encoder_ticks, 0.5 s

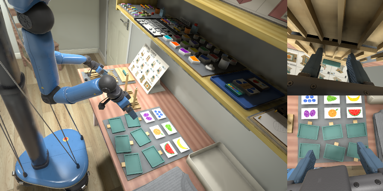R joints 36 -6 133 19 -99 -42, 420 -380 299, 53 0 -85, 19 -98 12, 94. L joints 21 -10 81 35 -30 -41, 491 305 44, 74 -3 -67, -4 100 -9, 52. Torso joints 831. Base. Camera 133 -960 954, 40 66 -64, 91 -39 17
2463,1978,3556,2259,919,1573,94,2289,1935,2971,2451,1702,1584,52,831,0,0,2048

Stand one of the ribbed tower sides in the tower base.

2464,1978,3556,2260,918,1572,94,2286,1920,3022,2419,1670,1628,44,831,0,0,2048
